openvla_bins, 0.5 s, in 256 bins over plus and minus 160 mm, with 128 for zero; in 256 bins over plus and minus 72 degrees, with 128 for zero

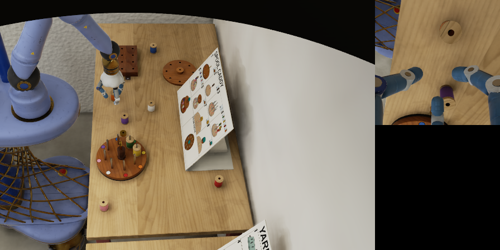R -306 -118 1897, -7 63 77, 99 13 -2, 44, tips 0 -30 146, 26 15 146, -26 15 146. Base. Camera 1512, 7 -62 -78

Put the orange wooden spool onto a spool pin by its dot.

124 96 164 128 127 126 79 128 128 128 128 128 128 128 128 128 128 128 128
